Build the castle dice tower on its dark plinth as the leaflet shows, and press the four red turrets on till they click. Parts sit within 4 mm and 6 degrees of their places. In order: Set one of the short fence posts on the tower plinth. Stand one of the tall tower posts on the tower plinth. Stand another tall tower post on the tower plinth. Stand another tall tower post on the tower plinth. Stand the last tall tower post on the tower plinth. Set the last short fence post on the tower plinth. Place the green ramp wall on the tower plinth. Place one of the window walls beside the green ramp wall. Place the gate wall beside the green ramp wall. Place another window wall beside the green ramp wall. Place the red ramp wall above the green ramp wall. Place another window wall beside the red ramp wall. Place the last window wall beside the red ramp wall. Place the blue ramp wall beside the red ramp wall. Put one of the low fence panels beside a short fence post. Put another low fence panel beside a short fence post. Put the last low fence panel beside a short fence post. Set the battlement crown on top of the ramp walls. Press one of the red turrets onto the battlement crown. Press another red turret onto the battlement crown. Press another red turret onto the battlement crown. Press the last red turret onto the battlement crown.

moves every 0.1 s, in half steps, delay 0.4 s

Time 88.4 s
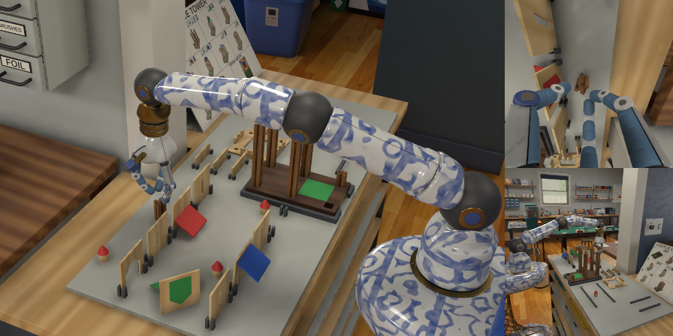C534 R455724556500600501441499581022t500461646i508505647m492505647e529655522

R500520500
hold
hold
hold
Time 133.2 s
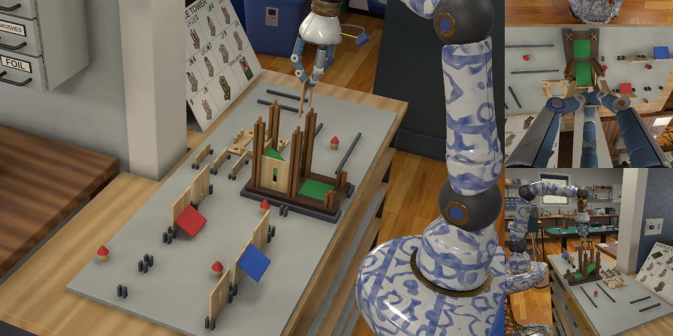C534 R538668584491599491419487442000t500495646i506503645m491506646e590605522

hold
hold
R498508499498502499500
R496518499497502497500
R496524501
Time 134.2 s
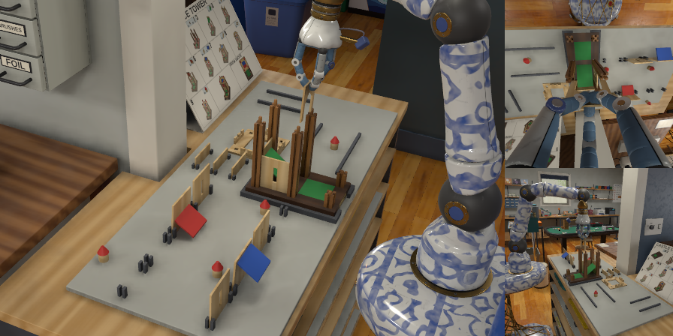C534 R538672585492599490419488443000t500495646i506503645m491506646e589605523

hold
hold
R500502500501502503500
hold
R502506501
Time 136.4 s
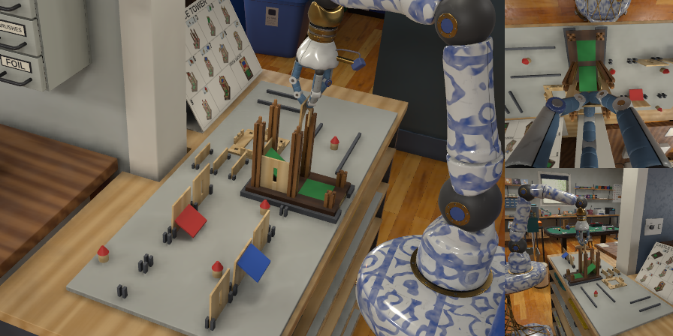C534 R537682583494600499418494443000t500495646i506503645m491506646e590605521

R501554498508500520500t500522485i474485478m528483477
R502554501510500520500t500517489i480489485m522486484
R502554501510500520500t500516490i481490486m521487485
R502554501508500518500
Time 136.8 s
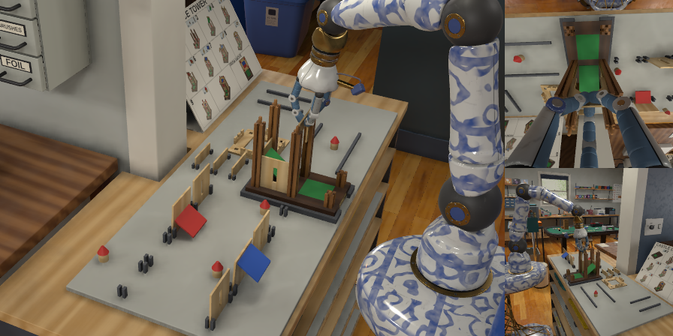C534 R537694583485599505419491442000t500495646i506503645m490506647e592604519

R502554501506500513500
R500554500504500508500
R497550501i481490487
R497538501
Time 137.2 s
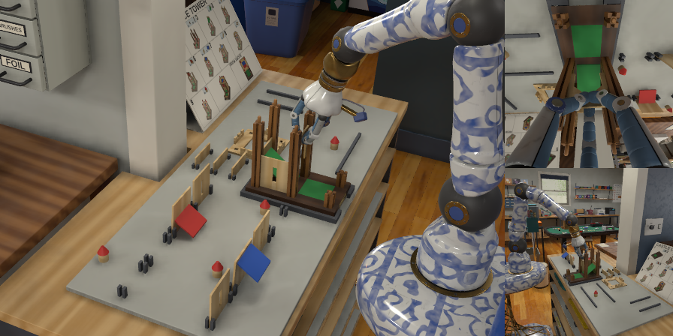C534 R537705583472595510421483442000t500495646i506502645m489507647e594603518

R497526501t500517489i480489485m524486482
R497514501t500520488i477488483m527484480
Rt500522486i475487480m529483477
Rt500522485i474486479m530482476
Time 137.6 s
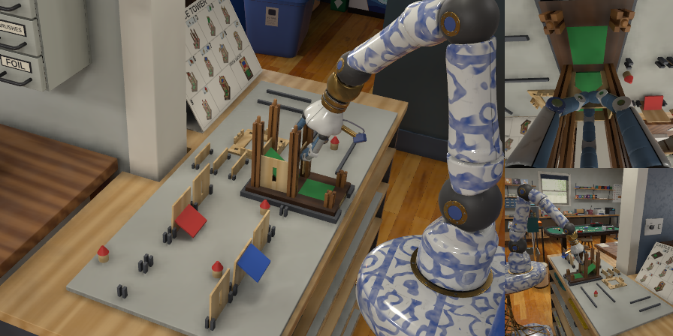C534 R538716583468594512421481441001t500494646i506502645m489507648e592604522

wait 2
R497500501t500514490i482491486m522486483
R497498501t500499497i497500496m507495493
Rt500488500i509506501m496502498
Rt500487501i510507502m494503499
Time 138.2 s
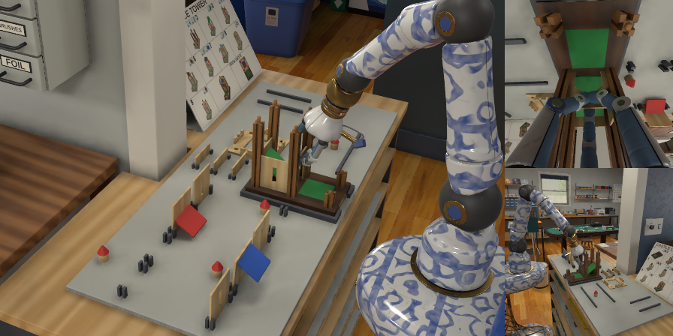C534 R538718583468594512421481441001t500495646i506502645m489507648e590605523

Ri510508503m494503501
Rt500495501
Ri502502501m499501501
R501494498t500498500i502501500m498501500
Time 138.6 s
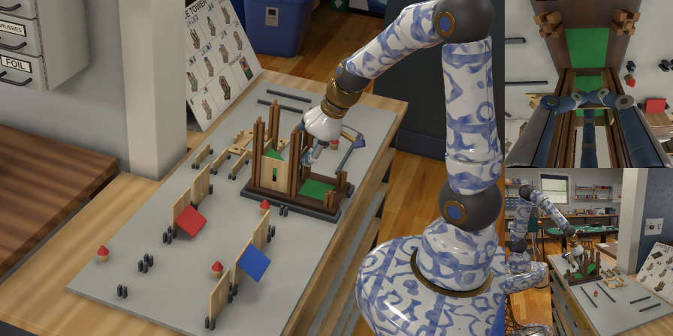C534 R537718583468594512421481441008t500488645i510504644m488507645e590605523

R508472494
R517446487
R526424469499500497500
R529416449498500495500
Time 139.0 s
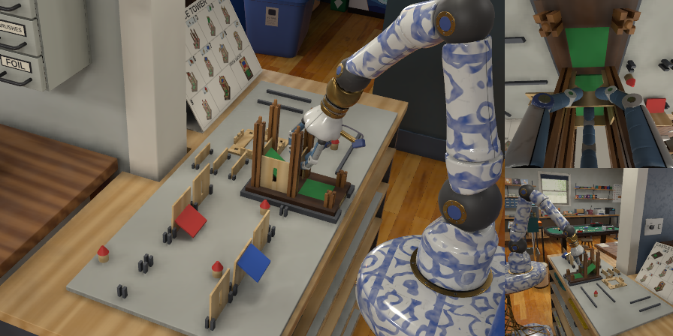C534 R537718583467594513421480441023t500481646i517510647m483510647e590605523

R528428423498500493500
R524446402496500492500
R516464389495498490500
R508480384495498490500
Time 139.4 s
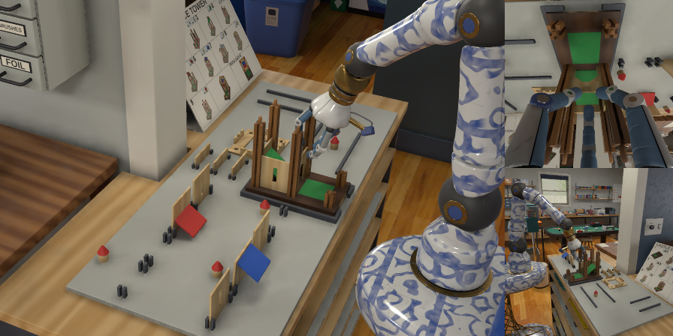C534 R541706578468594512421481441026t500479646i518510646m482511646e598603516

R496492382495498490500
R487498381493500489500
R475506381493498489500
R465510383493498489500
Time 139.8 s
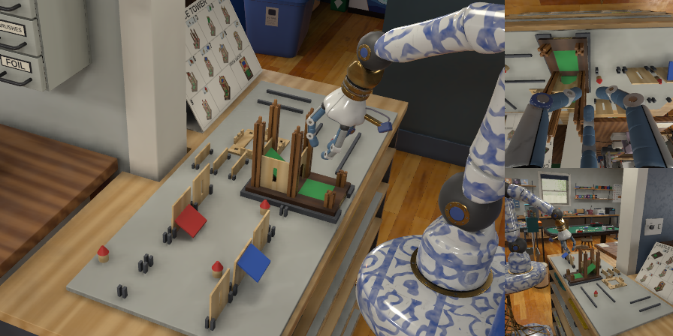C534 R546696558473596511421485441026t500479646i518510646m481511646e614602500

R455516388493498489500
R447520394493498489500
R437522397493498489500
R431524401493498491500
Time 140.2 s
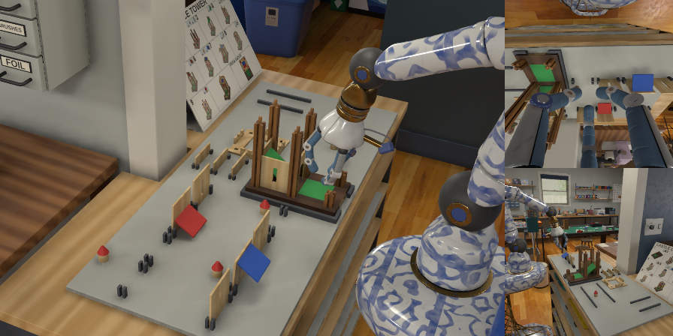C534 R542696533480598509420489441026t500479646i518510646m481511646e621604492

R423528407493498491500
R418528413493498491500
R412530420493498491500
R408532425494500494500
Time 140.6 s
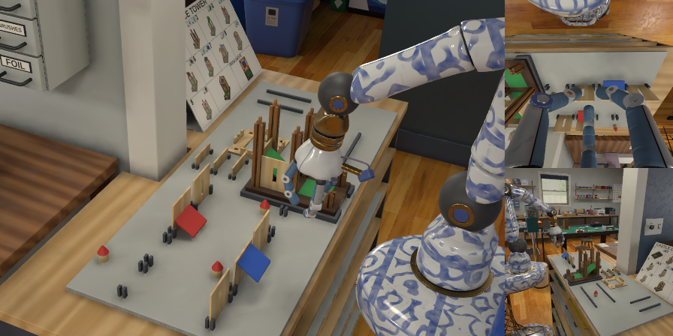C534 R531699512489599506419495441026t500479646i518510646m481511646e613602496

R405536432495500496500
R407538439495500496500
R421540453495500496500
R441536468
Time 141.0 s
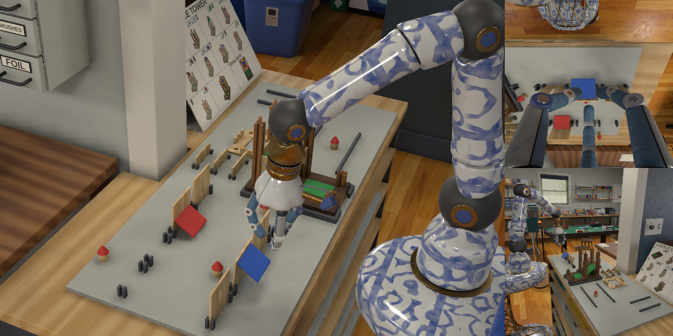C534 R514705495496600503420499440026t500479646i518510646m481511646e590603507

R468522482
R487510493
hold
hold
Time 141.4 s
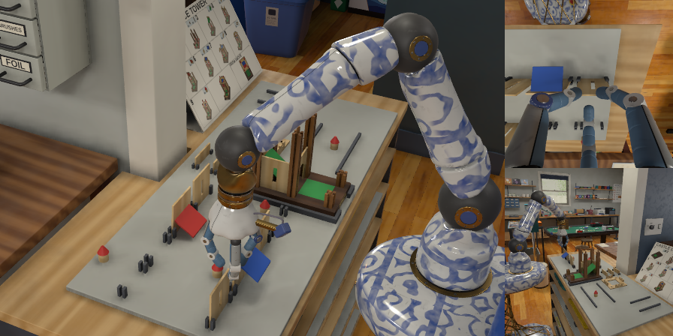C534 R497713484500600501420501440026t500479646i518510646m481511646e566612511

hold
R499518504499498497500
R497538508498498495500
R495546507
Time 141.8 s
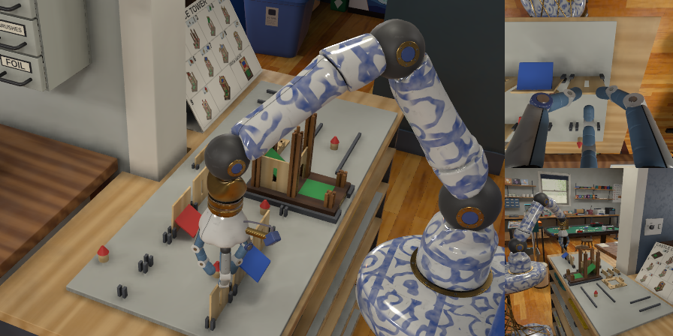C534 R494715482500600500420500440026t500479646i518510646m481511646e561615511

R499536502
R501520498
hold
hold
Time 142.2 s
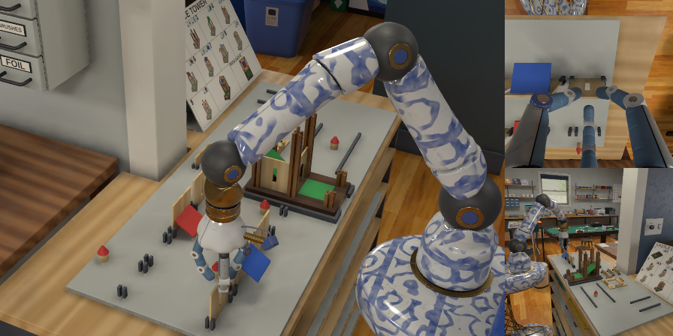C534 R494720483502600499420501440026t500479646i518510646m481511646e558616512

hold
R499500502t500502500i498499500m502499500
Rt500504500i496498500m504498500
R499500502t500504500
Rt500504500i496498500m504498500
Rt500504500i496498500m504497500
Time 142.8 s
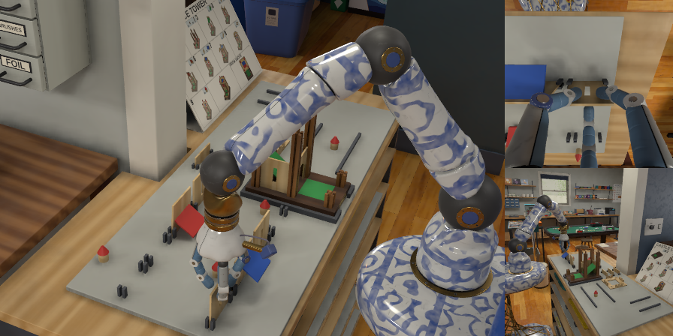C534 R494724483502600499420501440026t500479646i518510646m481511646e556618512

Rt500504500i496498500m504497500
Rt500504500i496497500m504497500
Rt500504500i496497500m505498500
Rt500504500i496497500m505498500
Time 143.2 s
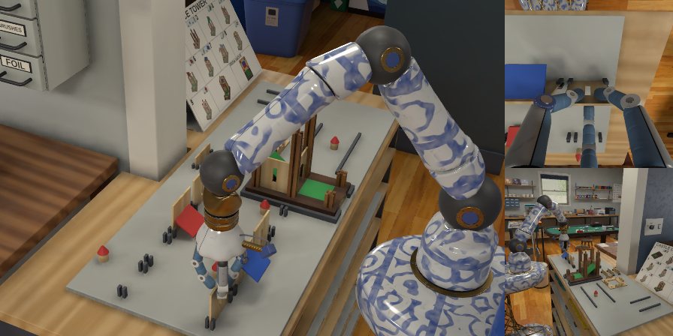C534 R494724483502600499420501440018t500483646i515509647m485509647e556618512

Rt500499500i495498500m501500500
Rt500499500i495498500m500500499
R500498500t500501500m503498499
R500488500t500510495i488494492m514492492
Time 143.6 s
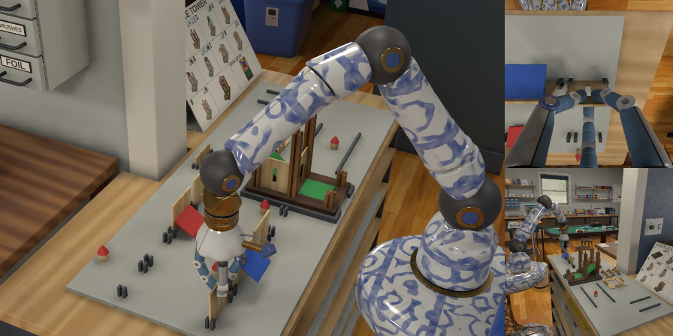C534 R494724483502600499420501440009t500488646i511506647m489506647e556618512

R500474500t500518490i479489483m524486484
R502460501t500522486i473486476m531483476
R502452501m530483476
R502466501
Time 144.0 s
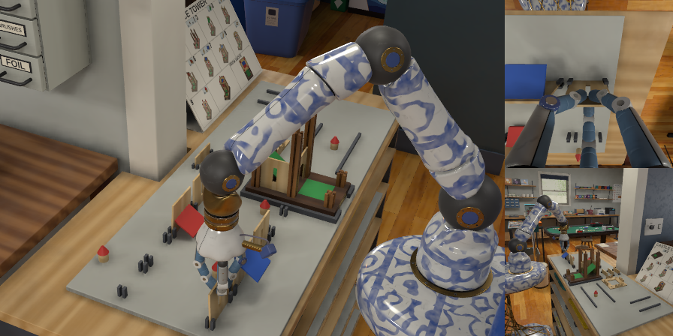C534 R494724483502600499420501440006t500488647i508503648m489506647e556618512

Ri475487479
hold
hold
R491486524
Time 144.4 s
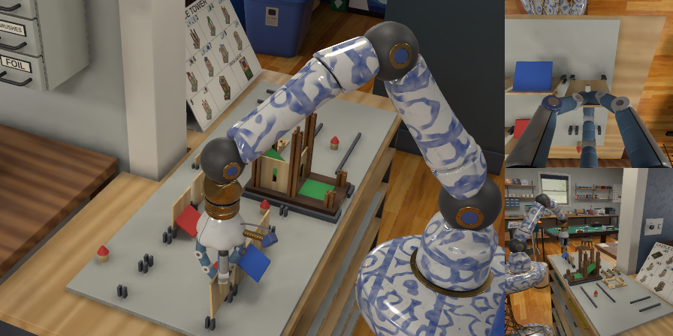C534 R494717483502600499420501440000t500492645i505501645m491505647e559616512

R484470552
R481456576
R483448589
R485442596
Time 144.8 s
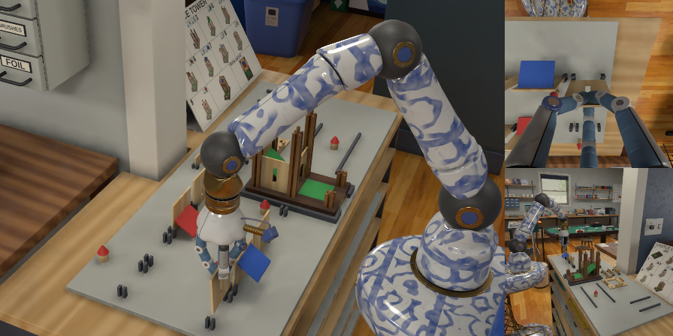C534 R494715484502600499420501440000t500492645i505501645m491505647e560615512

R490440598
R495442598
R499442597502502501500
R505442598504514501500
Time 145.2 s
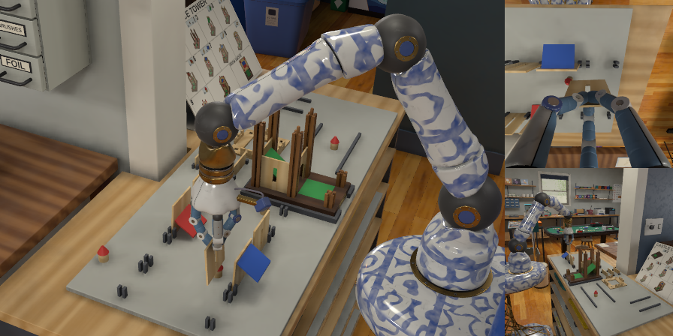C534 R490707498502600499420501440000t500492645i505501645m491505647e563614517

R510440597504526501500
R514442596502536501500
R520442598501544503500
R525444596503552503500
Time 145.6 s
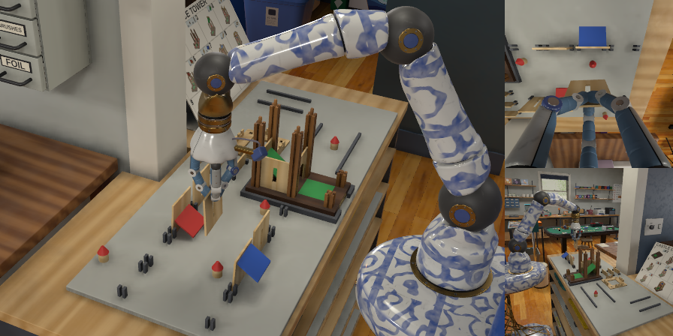C534 R488694518501600499420500440000t500492645i506501645m491505647e567613522

R530444594503556503500
R535446593502558505500
R541448593502560505500
R548450591501562504500
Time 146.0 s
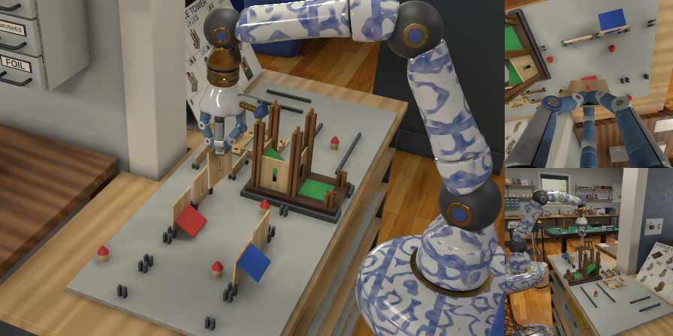C534 R491682539500600500408500461000t500492645i506501645m491505647e572611525

R551454588500562506500
R558458587500562506500
R565462585500560506500
R572470585500558506500
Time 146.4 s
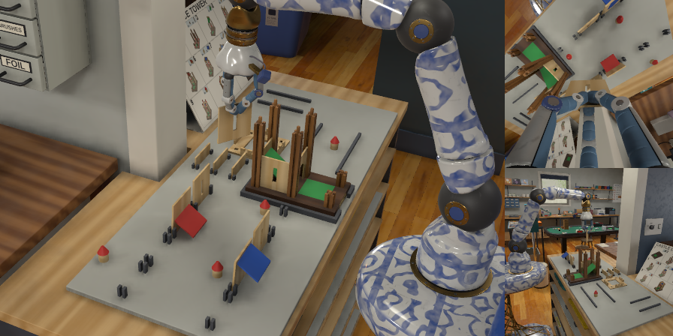C534 R498670559497600502400497503000t500492645i506501645m491505647e576610527

R577482583498554506500
R580502573499548504500
R575524563499542504500
R555542543499532504500
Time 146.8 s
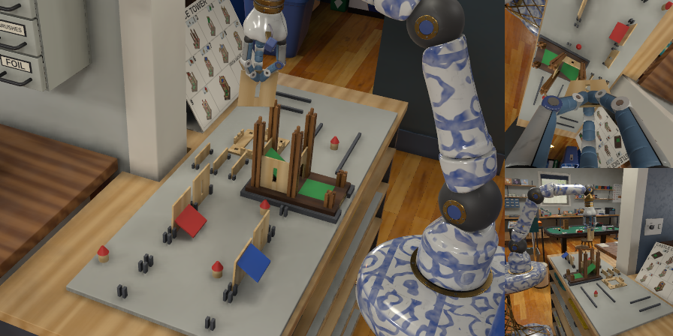C534 R510661577493600504412492546000t500492645i506501645m491505647e581609529

R531550522499522502500
R513536507
hold
R500500500502500501500
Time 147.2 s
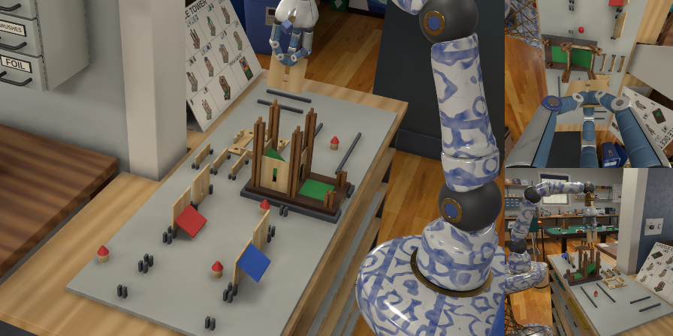C534 R526661593491599505434490575000t500492645i506501645m491505647e587608530

hold
hold
hold
hold
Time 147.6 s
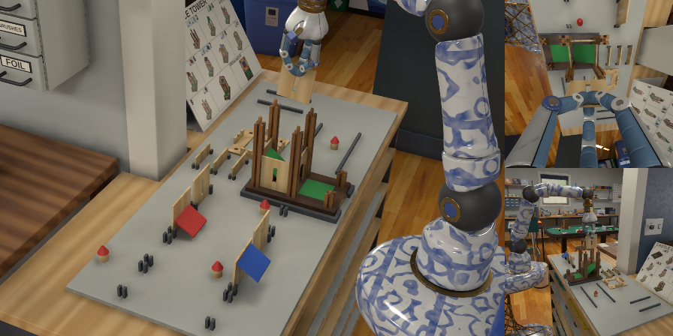C534 R531668596491599506442490581000t500492645i506501645m491505647e588607530

R503506503500502500500
R506516508
R504524508498502499500
R501524503
R500516500
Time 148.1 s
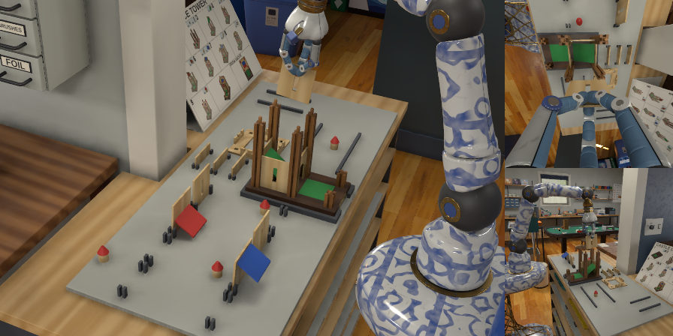C534 R530668596490599506442489581000t500492645i506501645m491505647e588607529

hold
hold
hold
hold
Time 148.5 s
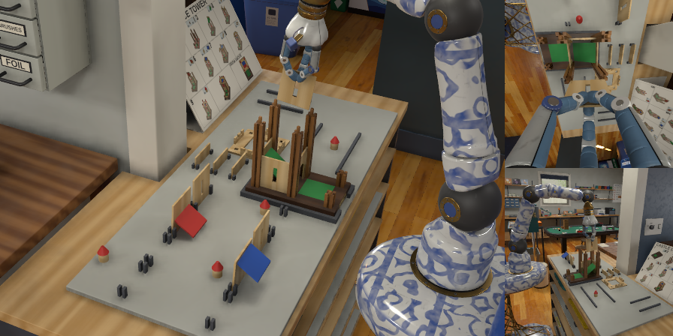C534 R531673597491599506443490582000t500492645i506501645m491505647e588607530

R503502499
R503504499
R502508501
R500510500
R502510501
R503506499
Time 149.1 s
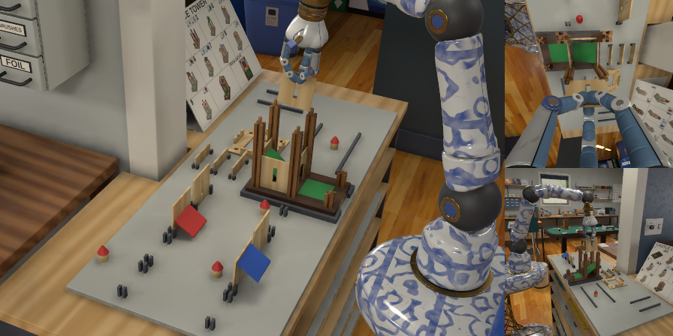C534 R531674597491599506443490582000t500492645i506501645m491505647e588607530

R503508499
R503510499
R500510500
R497508501
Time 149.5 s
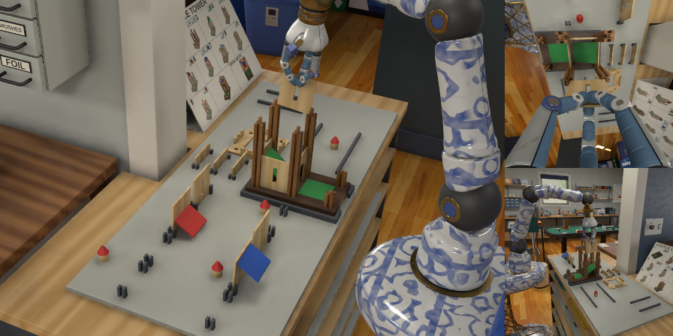C534 R532676597491599506443490582000t500492645i506501645m491505647e588607530

hold
hold
hold
R492514504497500490500e487512523
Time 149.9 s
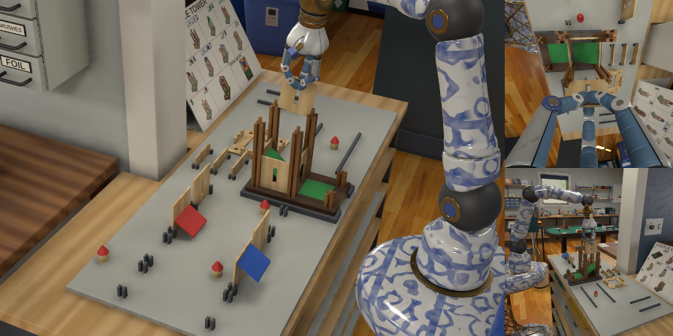C534 R532678597491599506443490582000t500492645i506501645m491505647e588607530

R485530507493500483500
R485544507497502484500
R493550502504500489500
R499552496513500492500
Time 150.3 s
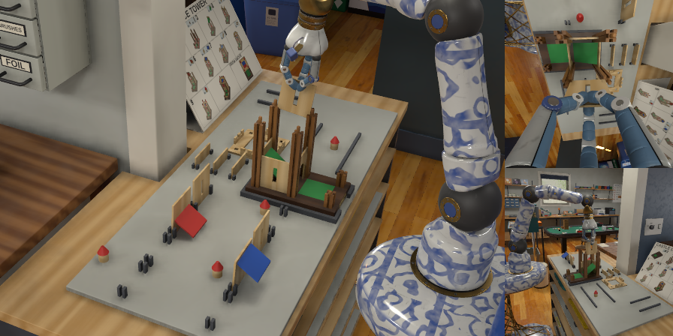C534 R532678597491599506443491582000t500492645i506501645m491505647e588607530

R497554497520500492500
R497554497524500492500
R499554497524500492500
R499554497525500490500
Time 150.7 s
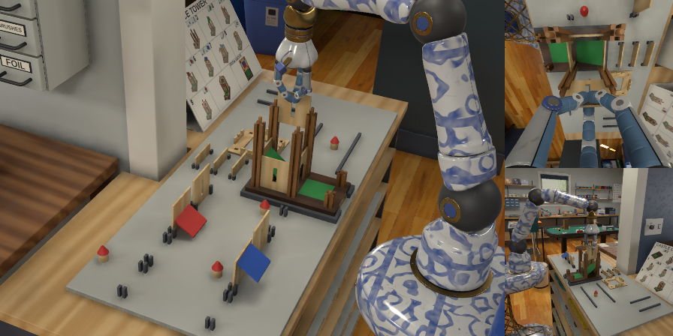C534 R530688598502600505443497582000t500492645i506501645m491505647e583611536

R497554497523500489500
R497554497520500492500
R498554499515500495500
R500554500510500497500
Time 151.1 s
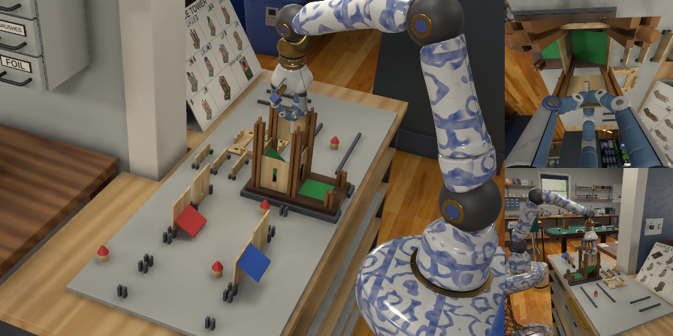C534 R530700598508597521442487581000t500492645i506500645m491505647e581610533

R499552502505500498500
R501540503
R501526503
R501512503
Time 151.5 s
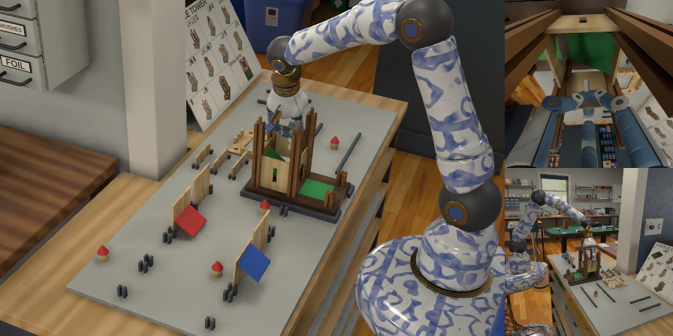C534 R529711597514593533441481579001t500492645i506500645m490505648e576612532

R501504503
hold
hold
R501498503i474489479m530483475
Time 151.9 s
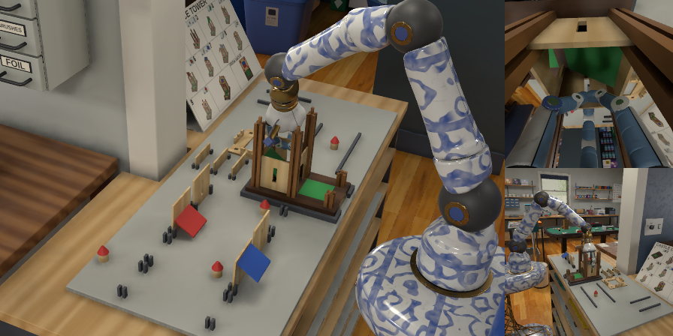C534 R529718597514593534441480579001t500492645i506500645m490505648e573614533

Rt500513492i482493486m522487483
Rt500500498i497502496m507497493
Rt500490501i509509501m495503498
Rt500489502i510509502m493504499
Ri510510503m493504500
Rm495503501
Ri502502501m499501501
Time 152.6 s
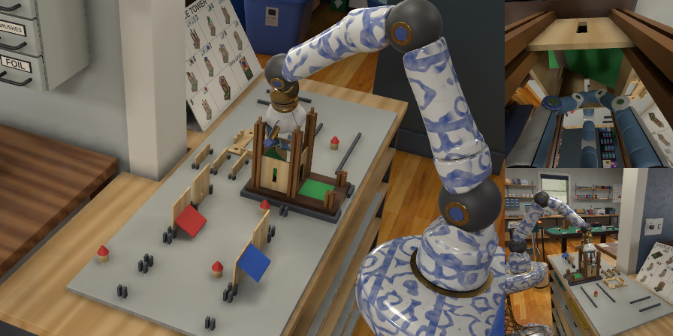C534 R529719597514593534441480579002t500492644i507500644m490506647e573614533

hold
R498484495t500498500i503502501m499500500
R494458487499502502500
R493428483499508504500i502501500
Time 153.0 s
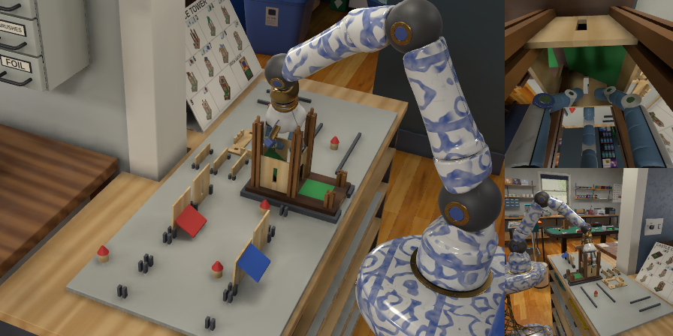C534 R530718598514593534441480578022t500481646i516509646m483510646e573614533

R493402485497518508500
R490388488498526512500
R485386484497534514500
R473392475495538515500
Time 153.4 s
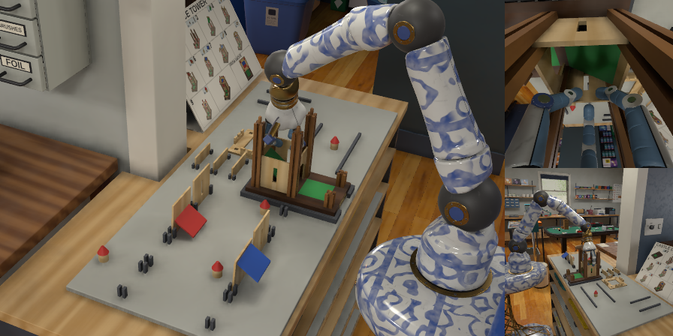C534 R529714596514593534442480579025t500480646i518511647m482510647e574612532

R460400464494542517500
R442420454493546519500
R427446442491550518500
R415478434492550516500
